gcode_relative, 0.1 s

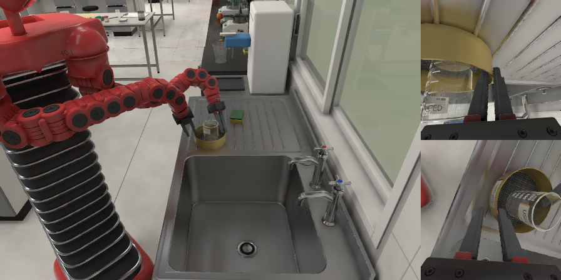R 246 503 973, -7 35 -93, 41 86 30, 24. L 295 664 933, 63 -21 -75, 33 94 1, 7. Camera 1174 -209 1732, -61 55 -57, 68 73 -3

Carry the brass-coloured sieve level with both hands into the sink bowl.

T1 G91 G1 X-0.9 Y0.3 Z-0.7
T2 G91 G1 X-0.6 Y-0.1 Z0.0 A0.0 B0.0 C-0.2 S0.0
